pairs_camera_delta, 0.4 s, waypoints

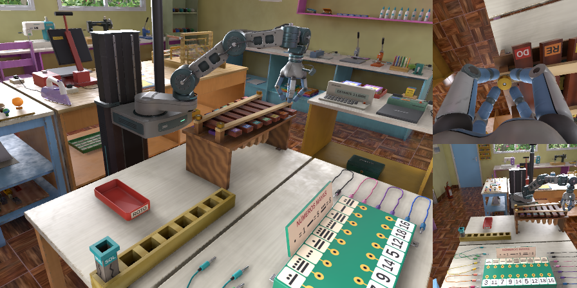R 328 -210 1352, -5 90 43, -99 -11 11, 35, tips 0 -27 158, 27 0 157, 0 27 158, -27 0 158. Base. Camera 642, 5 -90 -44

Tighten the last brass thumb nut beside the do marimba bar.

position x=+1 y=+0 z=+0 rotation rx=-1.1 ry=+23.5 rz=+10.8 grip=-17 thumb thumb_x=+0 thumb_y=+9 thumb_z=+0 index index_x=-6 index_y=+0 index_z=+1 middle middle_x=+0 middle_y=-9 middle_z=+0 ring ring_x=+8 ring_y=+0 ring_z=+0 | base forward=+0 left=+0 turn_left=+0.0
